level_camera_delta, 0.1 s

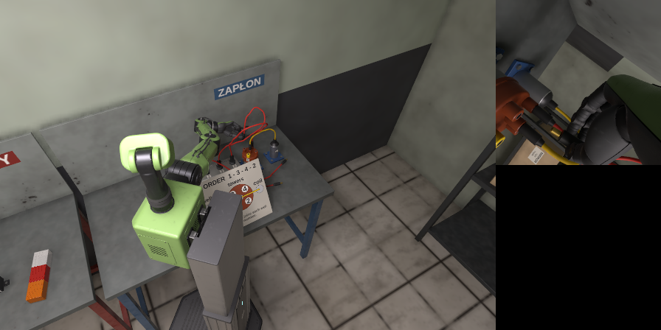R -43 1141 1229, 86 12 -50, 47 21 86, 9, tips 15 34 124, 24 58 125, 6 58 125, -10 43 56. Base. Camera 1348, -1 75 67, 100 1 0

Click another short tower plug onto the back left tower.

R503511493509495494491t503518493i498491496m500492497r500500500 B500500500
